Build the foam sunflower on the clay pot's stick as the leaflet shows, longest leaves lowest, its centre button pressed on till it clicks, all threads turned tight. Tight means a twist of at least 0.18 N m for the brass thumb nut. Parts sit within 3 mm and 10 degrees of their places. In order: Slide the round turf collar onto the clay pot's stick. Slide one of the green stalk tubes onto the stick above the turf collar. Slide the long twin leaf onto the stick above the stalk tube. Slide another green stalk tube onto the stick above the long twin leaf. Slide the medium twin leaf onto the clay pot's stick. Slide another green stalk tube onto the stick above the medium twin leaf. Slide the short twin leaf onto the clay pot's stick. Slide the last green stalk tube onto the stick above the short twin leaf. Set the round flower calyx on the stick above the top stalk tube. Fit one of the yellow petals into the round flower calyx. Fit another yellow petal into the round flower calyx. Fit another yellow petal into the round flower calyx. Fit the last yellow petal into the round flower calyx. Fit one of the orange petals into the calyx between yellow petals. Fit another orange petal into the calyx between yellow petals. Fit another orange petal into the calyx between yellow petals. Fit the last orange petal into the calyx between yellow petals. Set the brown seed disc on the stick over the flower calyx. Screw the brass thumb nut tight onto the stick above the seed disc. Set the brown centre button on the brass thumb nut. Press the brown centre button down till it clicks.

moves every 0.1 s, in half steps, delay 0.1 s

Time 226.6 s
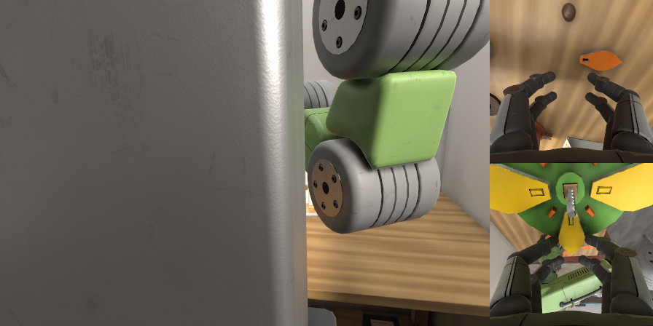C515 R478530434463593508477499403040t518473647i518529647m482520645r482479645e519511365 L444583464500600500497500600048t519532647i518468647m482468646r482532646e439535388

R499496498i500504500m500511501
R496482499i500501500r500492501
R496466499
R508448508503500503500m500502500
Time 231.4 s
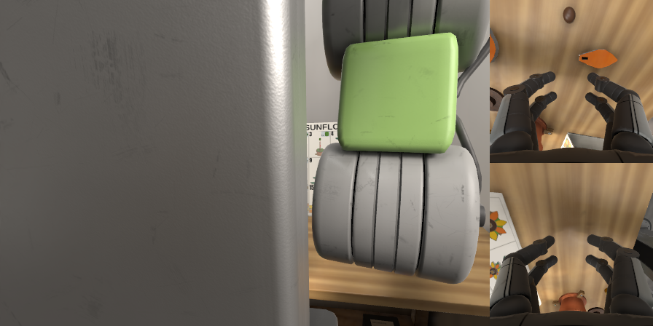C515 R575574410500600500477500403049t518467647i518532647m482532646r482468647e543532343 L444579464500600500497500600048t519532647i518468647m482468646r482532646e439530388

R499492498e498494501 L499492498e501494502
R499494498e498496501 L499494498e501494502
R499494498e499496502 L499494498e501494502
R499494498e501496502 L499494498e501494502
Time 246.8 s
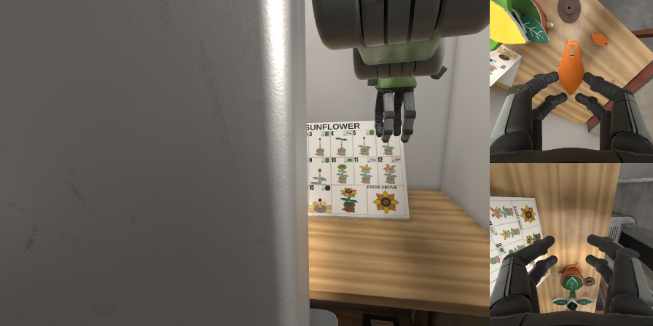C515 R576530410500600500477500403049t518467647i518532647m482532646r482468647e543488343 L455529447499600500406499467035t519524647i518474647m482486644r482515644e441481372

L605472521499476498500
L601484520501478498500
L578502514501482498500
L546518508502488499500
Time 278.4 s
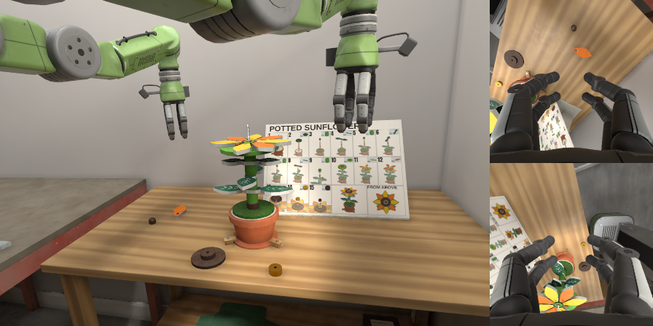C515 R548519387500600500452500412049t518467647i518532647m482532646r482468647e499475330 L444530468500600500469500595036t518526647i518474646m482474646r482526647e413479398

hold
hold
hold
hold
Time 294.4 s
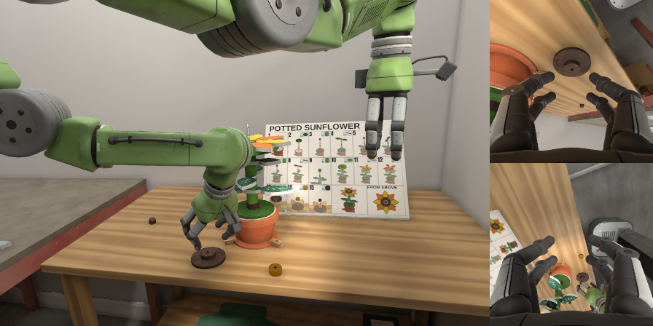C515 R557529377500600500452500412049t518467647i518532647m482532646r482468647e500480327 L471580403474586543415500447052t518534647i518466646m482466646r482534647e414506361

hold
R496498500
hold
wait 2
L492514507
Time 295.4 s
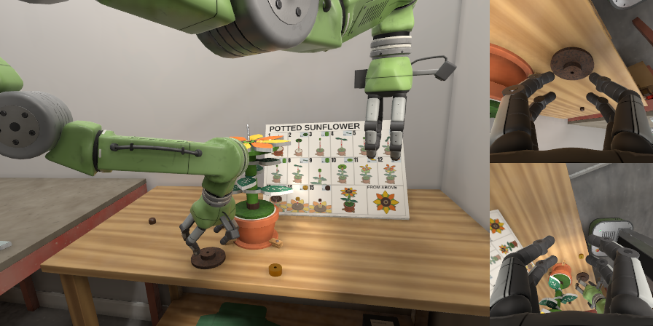C515 R557529378500600500452500412049t518467647i518532647m482532646r482468647e500480327 L469586407473587542415500447052t518534647i518466646m482466646r482534647e414507362

L485530518
L490518511
hold
hold
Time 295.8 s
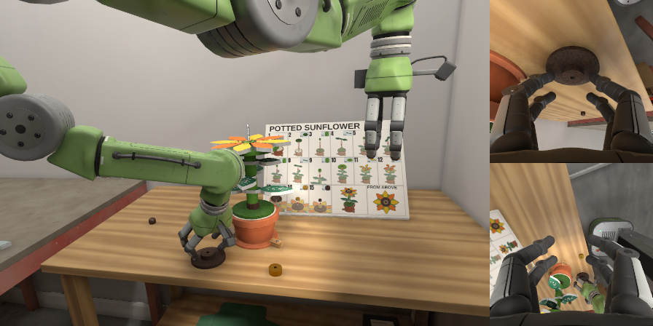C515 R557529378500600500452500412049t518467647i518532647m482532646r482468647e500480327 L467591410474587542415500447051t518534647i518467646m482466646r482534647e415508363

Lt500497500i500502500m500503500r500497500
Lt500492500i500508500m500508500r500492500
Lt500488500i500512500m500512500r500488500
Lt500492500i500508500m500507500r500493500
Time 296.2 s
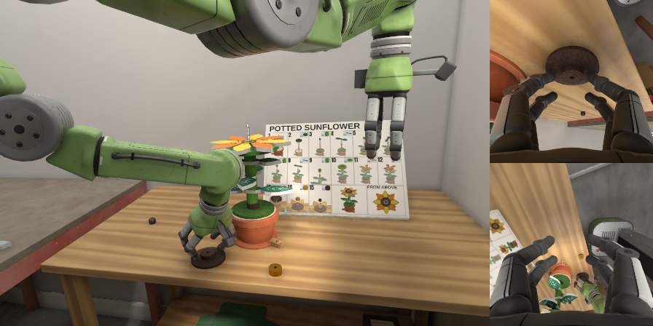C515 R557529378500600500452500412049t518467647i518532647m482532646r482468647e500480327 L467591410474587543415500447043t518529647i518470646m482471646r482530647e414508363

Lt500493498i500509498m500509498r500490498
Lt500488496i500516495m500517495r500483495
L499498498t500484494i500522492m500522492r500478492
L503482494t500487496i500518494m500513495r500487495
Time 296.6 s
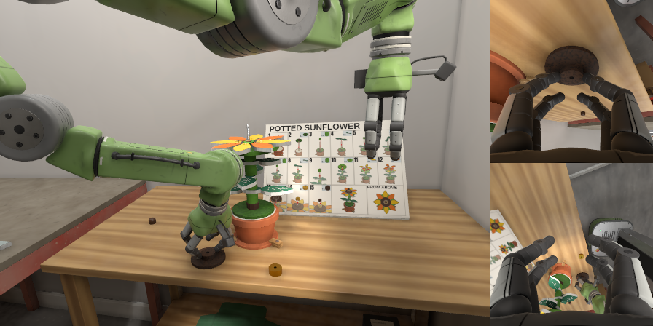C515 R557529378500600500452500412049t518467647i518532647m482532646r482468647e500480327 L466591410474587542415500447030t518523646i518477646m482486644r482514644e414508363

L507464484t500491498i500512497m500500501r500500501
L513446471t500493499i500509498m500493503r500507503
L516436460i500510498m500495503r500505503
L512430461t500492498i500511497m500498501r500502501
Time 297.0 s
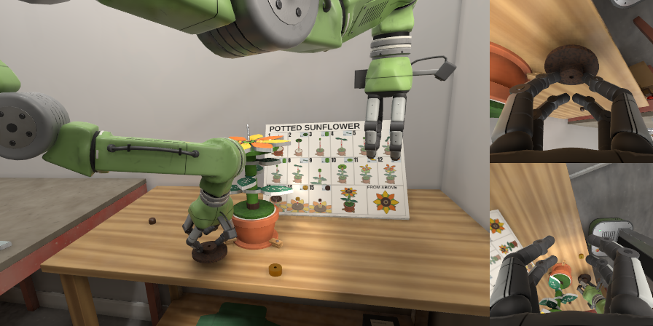C515 R557529378500600500452500412049t518467647i518532647m482532646r482468647e500480327 L469584406474587543415501447029t518522646i518477646m482489643r482511643e413507362

L502432468497500499500
L495434473t500494498i500510497m500499500r500501500
L492432475497502499500i500509498m500498501r500502501
L492430475t500495499i500507498m500497501r500504501
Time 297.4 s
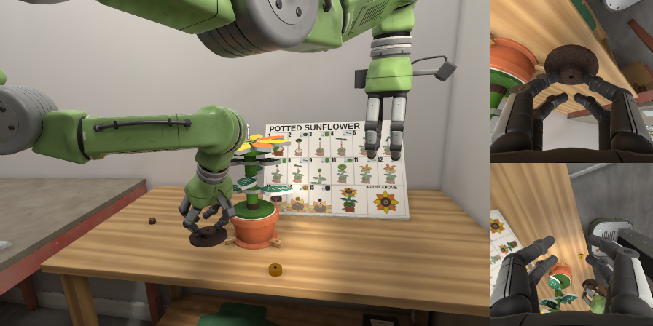C515 R557529378500600500452500412049t518467647i518532647m482532646r482468647e500480327 L469570399475587542415501448030t518522647i518477646m482488644r482512644e410505360

L491428473498502501500t500496499m500496501r500504501
L492430475i500506499
L492432475497500499500
L493436476497500499500t500493498i500510497m500502499r500498499
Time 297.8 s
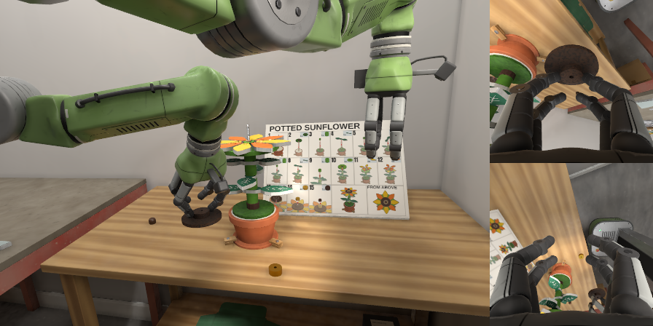C515 R557529378500600500452500412049t518467647i518532647m482532646r482468647e500480327 L468556394476588541414501449030t518523647i518476647m482484645r482516645e406501359

L492438479t500492497i500513496m500505498r500495498
L493440481498502501500
L495436484t500491497i500514496m500504499r500496499
Re504522502 L499430491500504500500m500503500r500497500e502452499
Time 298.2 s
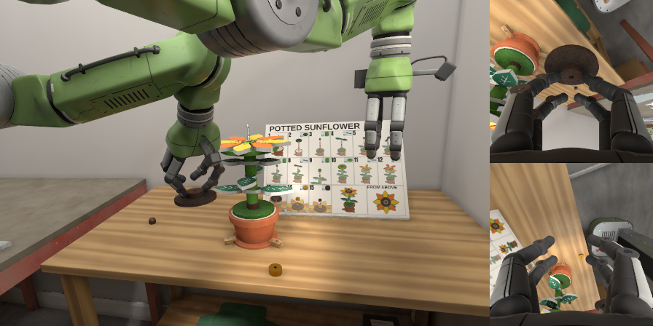C515 R557529378500600500452500412049t518467647i518532647m482532646r482468647e500480327 L467543390478589540413501451029t518522646i518477646m482488643r482512643e405496358

Re504524502 L503426501500504500500t500490498i500515496r500497500e504446500
L509420520498508501500t500493498i500511497m500499501r500501501
L518416543501510502500t500496499i500506499m500494502r500507502
L528424567503512501500r500507502
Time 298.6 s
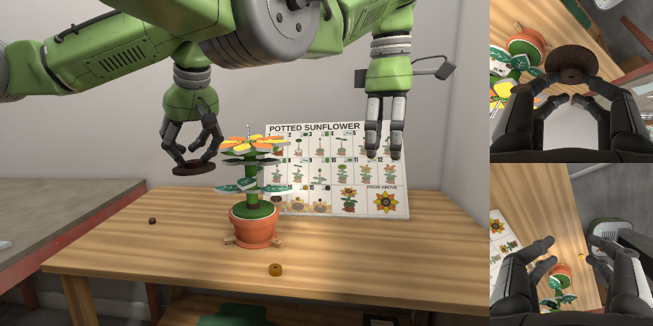C515 R557529378500600500452500412049t518467647i518532647m482532646r482468647e501482327 L469527392480589541411501455029t518522647i518477647m482489644r482510644e405487358

L536434585504512502500
L540448595504514502500t500496499i500506498m500497501r500503501
L539456598505514501500i500505499m500497501
L536462593504514500500i500506498m500498500
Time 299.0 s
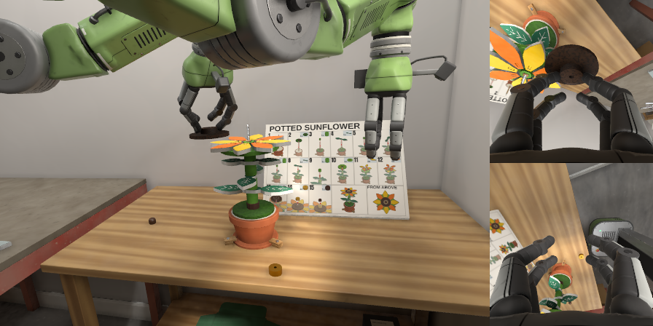C515 R557529378500600500452500412049t518467647i518532647m482532646r482468647e501483327 L476515410482588544407500463030t518523647i518476647m482484645r482517645e415484362

L533468583504512500500m500499500
L522490557504510500500i500507498m500501500r500499500
L511510531t500494498i500509497m500503499r500497499
L502514511i500511497m500504499r500496499
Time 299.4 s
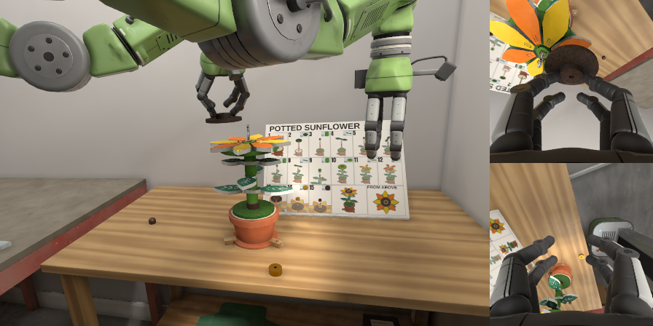C515 R557530378500600500452500412049t518467647i518532647m482532646r482468647e501483327 L483511425485587547405499470030t518523647i518476647m482483645r482517646e425484369

Lt500495499i500508498m500502500r500498500
Lt500496499i500507498m500499500r500501500
hold
L500498500i500506498m500498500r500503500
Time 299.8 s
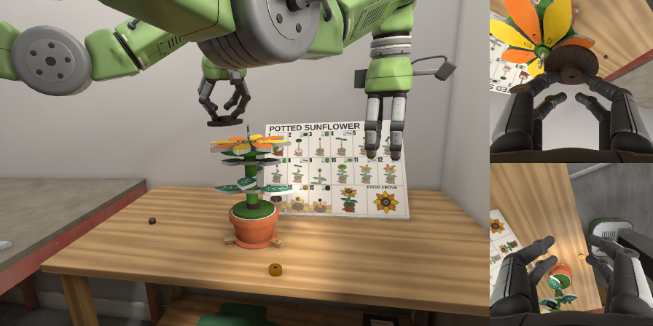C515 R557529378500600500452500412049t518467647i518532647m482532646r482468647e501483327 L483512426485587548405500470030t518523647i518477646m482485645r482515645e425486369

L514498508t500496499i500505499m500498501
L528500516t500495499i500507498m500499500r500501500
L541500522
L546500524m500501500r500499500
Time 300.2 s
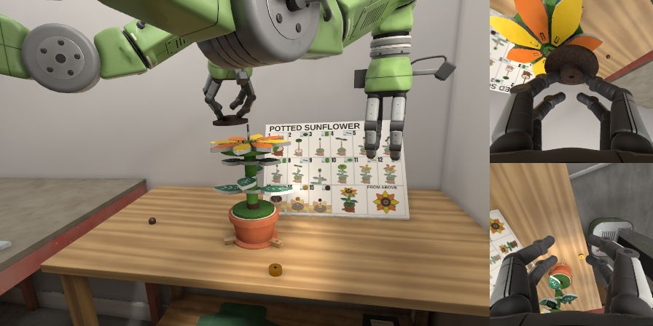C515 R557529378500600500452500412049t518467647i518532647m482532646r482468647e501483327 L487512428485587548405500470030t518523647i518476647m482483645r482517645e428485370

L544498523i500508498
L533500520m500502500r500498500
L518502510
L504504502m500500499
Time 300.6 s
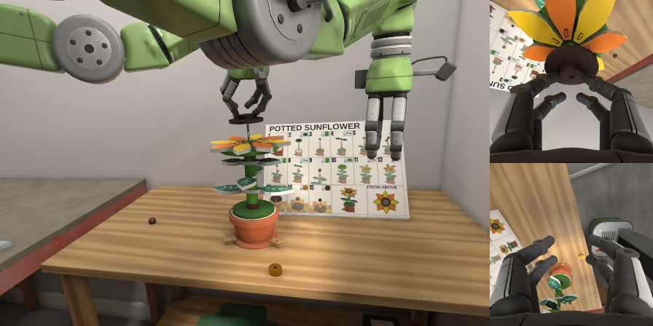C515 R557530378500600500452500412049t518467647i518532647m482532646r482468647e501483327 L496513433485587547405500470030t518523647i518477646m482484645r482516645e437482374

L496508498t500496499i500506499m500499500r500501500
L496510498i500505499m500497501r500503501
L497512499t500497499
L500510500i500504499m500497501r500503501
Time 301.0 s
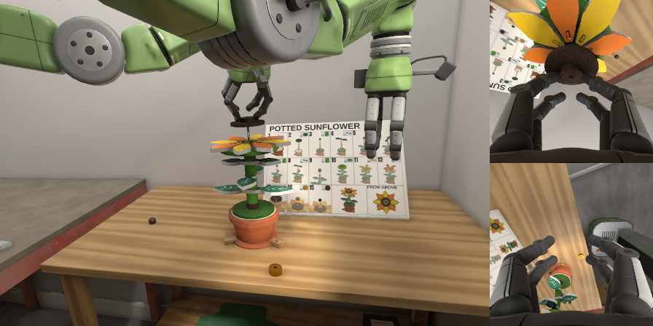C515 R557529378500600500452500412049t518467647i518532647m482532646r482468647e501483327 L496515433485587548405500470030t518523647i518476647m482483645r482517646e437483374

L497506499t500498499
Lt500497499
Lt500495499i500507498m500502499r500498499
hold
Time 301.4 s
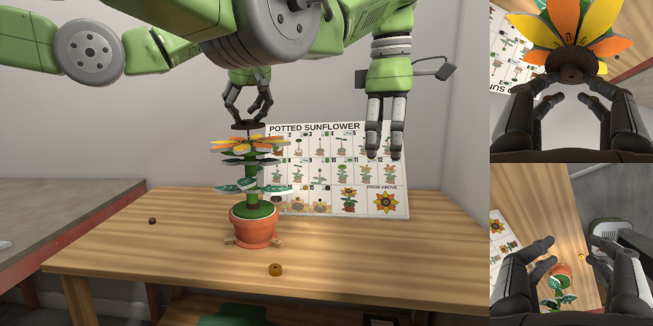C515 R557530378500600500452500412049t518467647i518532647m482532646r482468647e501483327 L496516433485587548405500470031t518523647i518476647m482481646r482519646e437483374

hold
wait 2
L496498500
hold
hold
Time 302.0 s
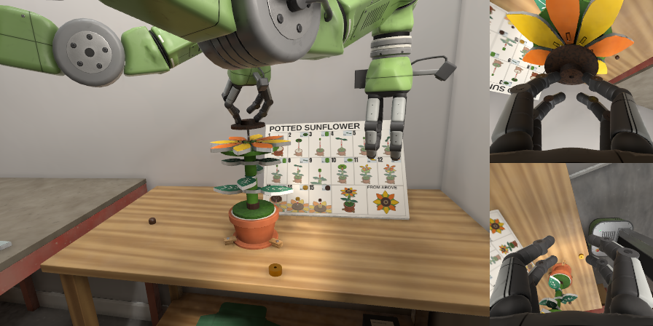C515 R557529378500600500452500412049t518467647i518532647m482532646r482468647e501483327 L496516433485587548405500470030t518523647i518476647m482483645r482517645e437483374

hold
L497514499
L497528499
L497534499
L497530499
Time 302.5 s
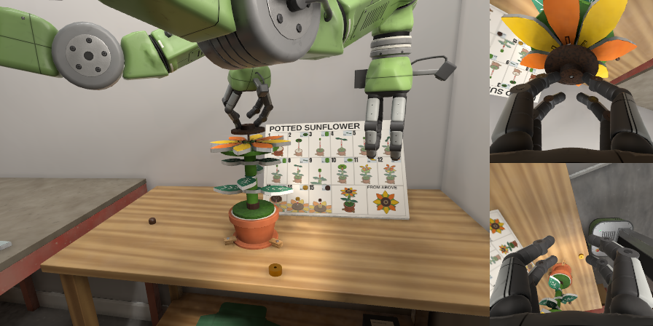C515 R557529378500600500452500412049t518467647i518532647m482532646r482468647e501483327 L496520433485587548405500470030t518523647i518476647m482483645r482517645e436484374

L497524499i500506498
L496518498t500496499i500506499
L497508499m500500501
hold
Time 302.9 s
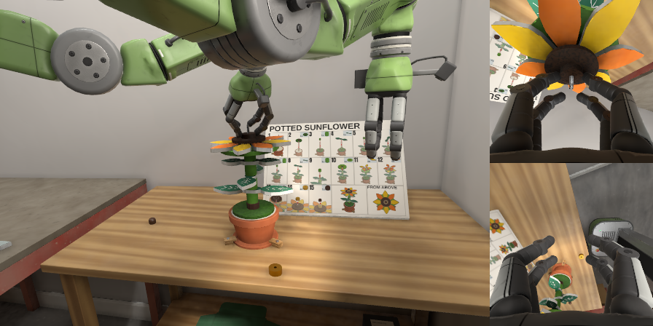C515 R557529378500600500452500412049t518467647i518532647m482532646r482468647e501483327 L496524433485587548405500470030t518523647i518476647m482483645r482517645e435486374

hold
Lt500498499i500503499
Lt500501500i500501500m500500499
Li500499500m500499499r500501500
Lt500502500i500498500m500498499r500502500
Lt500502500i500497500m500497500r500503500
Lt500503500i500496500m500496500r500504500
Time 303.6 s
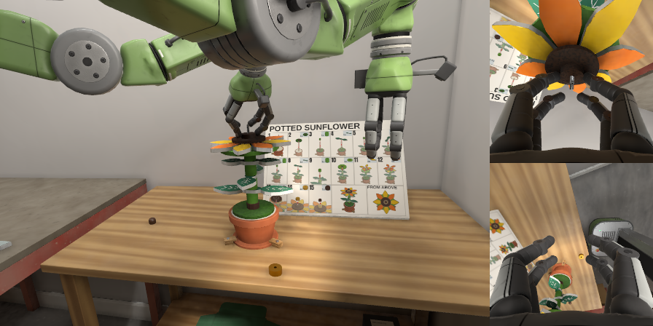C515 R557529378500600500452500412049t518467647i518532647m482532646r482468647e501483327 L496524433486587548405500470033t518524647i518476647m482482645r482518645e435486374

Lt500509500i500490500m500489501r500511501
L496498498t500512499i500486500m500487501r500513501
L500482488t501512499i500486500m500489501r500511501
L503462477t501506500i500490500m500493501r500507501
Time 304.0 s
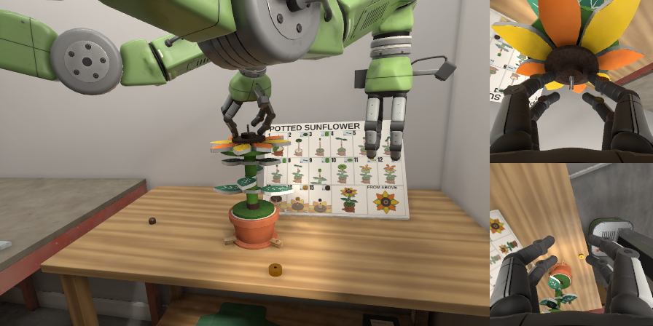C515 R557529378500600500452500412049t518467647i518532647m482532646r482468647e501483327 L496524433485587548405500470053t518534646i518465646m482471646r482529646e435487374

L508440465t500499500i500501500
L508432458500498500500t500496500i500505500r500502500
L508444454497486499500i500506500
L506468455492474498500
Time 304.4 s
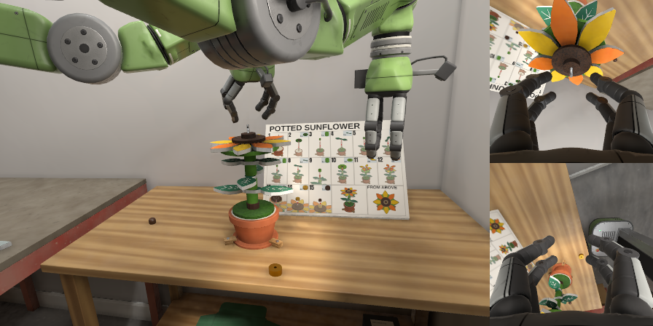C515 R557529378500600500452500412049t518467647i518532647m482532646r482468647e501483327 L498513426485587548405501469056t519535646i518463646m482466647r482534647e437482372

L503494459491462496500
L503510461490456494500
L500520461490450494500
L501522458489448493500
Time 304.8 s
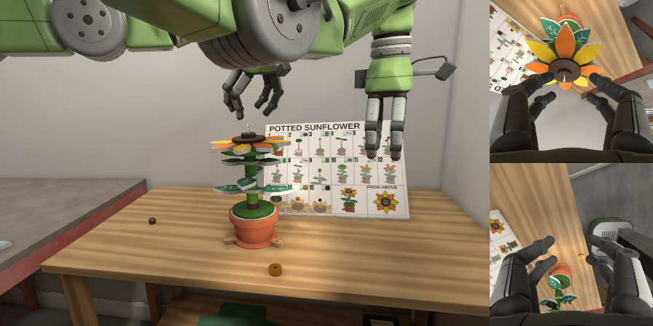C515 R557529378500600500452500412049t518467647i518532647m482532646r482468647e501483327 L499512417476590537417501445052t519534646i518466647m482466647r482534647e441473371

L500524453489446490500
L499526452488442488500
L498526450489440485500e502484503
Re501502502 L498526450491438484500e497494502
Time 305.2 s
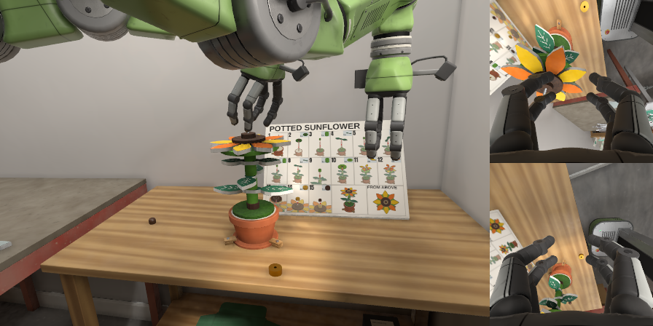C515 R557529378500600500452500412049t518467647i518532647m482532646r482468647e501483327 L500518407471594520445500417052t519534646i518466647m482466647r482534647e444465372

L498526450494438485500e489510497
L498526450495436484500
L497528448497438483500
L497528448497438483500
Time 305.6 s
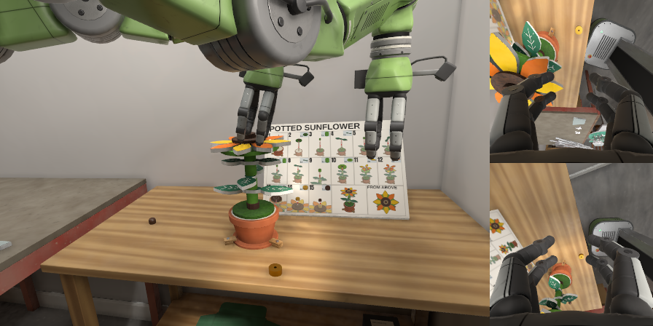C515 R557529378500600500452500412049t518467647i518532647m482532646r482468647e501483327 L500523396477597504486501401052t519534646i518466647m482466647r482534647e441466371

L498534450500440484500
L499540454501440486500
L500554461504442486500
Re501498502 L502566468504444486500e473542486
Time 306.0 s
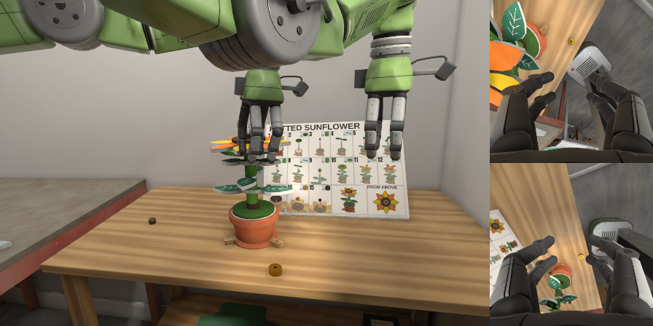C515 R557529378500600500452500412049t518467647i518532647m482532646r482468647e501483327 L501531386487599497529501404052t519534646i518466647m482466647r482534647e435469368

L503578477505450488500
L502586487504456491500
L502598496505460492500
L504606502505466492500
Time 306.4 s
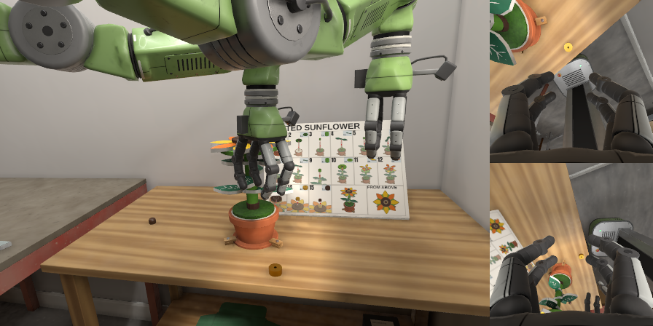C515 R557529378500600500452500412049t518467647i518532647m482532646r482468647e501483327 L502548382495600497560500420052t519534646i518466647m482466647r482534647e430477366

L505606509504470495500
L504604511504474495500
L504600514504476495500
L503592512504478495500
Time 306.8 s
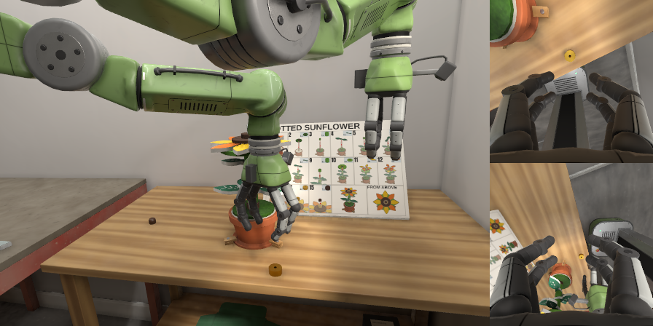C515 R557529378500600500452500412049t518467647i518532647m482532646r482468647e501483327 L504570384498600499576501435052t519534646i518466647m482466647r482534647e433485367

L503572510504484495500
L500554507502488496500
L500528504
L498508501
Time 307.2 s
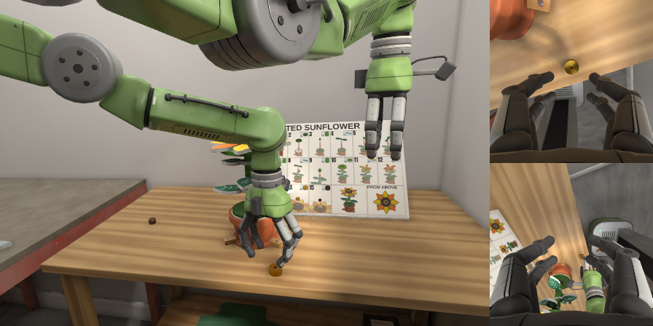C515 R557529378500600500452500412049t518467647i518532647m482532646r482468647e501483327 L505584386499600500583500444052t519534646i518466647m482466647r482534647e436489368

hold
hold
L498512501t500496500i500505500m500505500r500495500
L498528501
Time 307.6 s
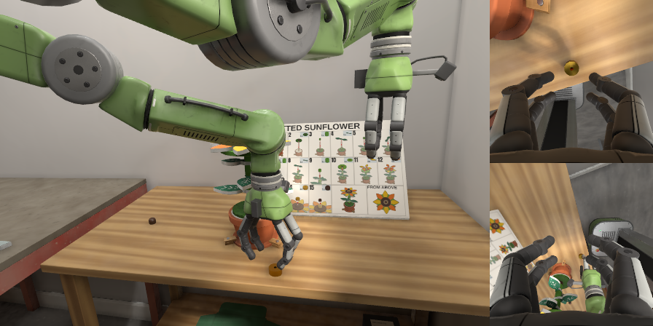C515 R557529378500600500452500412049t518467647i518532647m482532646r482468647e501483327 L505585386500600500583500444052t519534646i518466647m482466647r482534647e437490368

L498538501t500496500m500504500
L497538499t500496500i500506499m500507499r500494499
L497536499t500499500i500501500m500501500r500499500
L497530499
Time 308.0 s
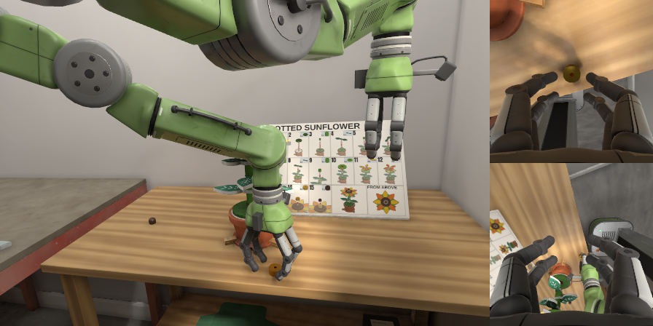C515 R557529378500600500452500412049t518467647i518532647m482532646r482468647e501483327 L505593386500600500583500444041t519529646i518472646m482473646r482528646e440491369

L497516499
L497504499
Lm500499500
hold
Lt500498500i500503500m500502500r500498500
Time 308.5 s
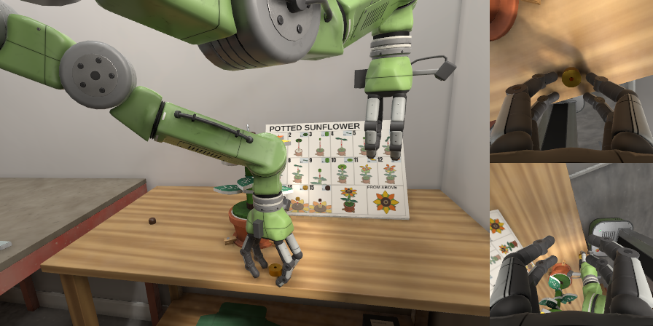C515 R557529378500600500452500412049t518467647i518532647m482532646r482468647e501483327 L505595386500600500583500444042t519529646i518471646m482472646r482528646e441492369

Lt500492500i500508500m500508500r500492500
Lt500489500i500512500m500512500r500488500
Lt500489500i500511500m500511500r500488500
Lt500497500i500505499m500505499r500495499
Lt500490496i500516494m500514494r500487494
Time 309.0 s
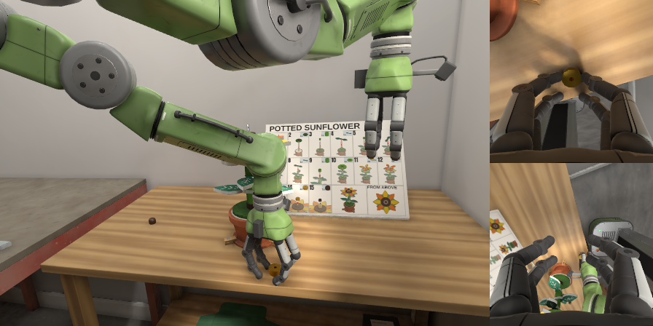C515 R557529378500600500452500412049t518467647i518532647m482532646r482468647e501483327 L505595386500600500583500444025t519520647i518479647m482482647r482519647e441492369

Lt500482491i500527487m500523488r500477488
Lt500479490i500531485m500525487r500475487
L497496499t500478490i500533484m500518491r500482491
L497478499
